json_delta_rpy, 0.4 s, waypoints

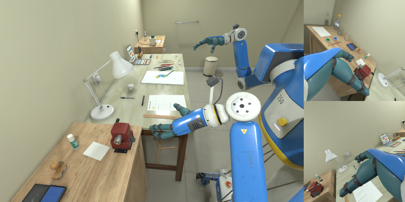R 406 -424 345, 53 74 -42, 83 -56 4, 96, tips 15 -12 123, 21 106 124, 4 106 125. L 536 155 278, 70 -60 -40, -52 -80 29, 96, tips 15 12 123, 21 -106 124, 4 -106 125. Base. Camera 475 500 598, 24 -78 -58, -97 -26 -5

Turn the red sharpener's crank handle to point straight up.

{"right": {"position": {"x": -1.1, "y": -0.9, "z": -0.5}, "rotation": {"roll": -0.1, "pitch": 0.0, "yaw": 0.0}}, "left": {"position": {"x": -0.6, "y": -0.9, "z": 0.7}, "rotation": {"roll": 0.1, "pitch": 0.0, "yaw": 0.0}}, "base": {"forward": -1.0, "left": -39.4, "turn_left": -7.8}}
